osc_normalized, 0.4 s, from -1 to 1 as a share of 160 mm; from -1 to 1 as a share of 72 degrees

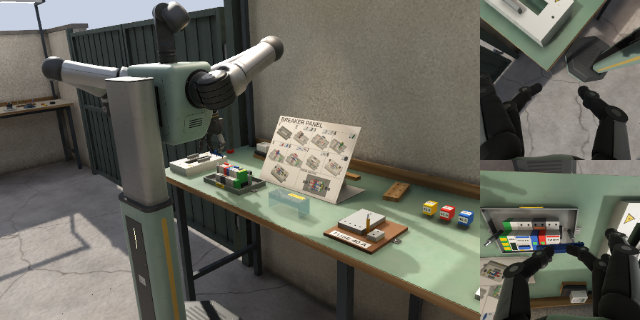R 279 51 150, 11 7 -99, -3 100 6, 17, tips 0 -18 143, 23 77 146, 0 16 145, -23 78 145. L 126 458 134, 26 -40 -88, -86 -52 -2, 58, tips 0 39 145, 23 -103 129, 0 -37 147, -23 -103 129. Base. Camera -759 -1220 603, 65 70 -29, 72 -69 -6

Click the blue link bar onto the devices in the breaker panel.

[-0.050, -0.319, -0.126, -0.089, 0.063, -0.103, 0.97, 0.000, 0.000, 0.000, 0.000, 0.000, 0.000, 0.000, 0.000, 0.000, 0.000, 0.000, 0.000, 0.000, 0.000, 0.000, 0.000, 0.000, 0.000, 0.07, 0.000, 0.000, 0.000, 0.000, 0.000, 0.000, 0.000, 0.000, 0.000, 0.000, 0.000, 0.000, 0.000, 0.000, 0.000]
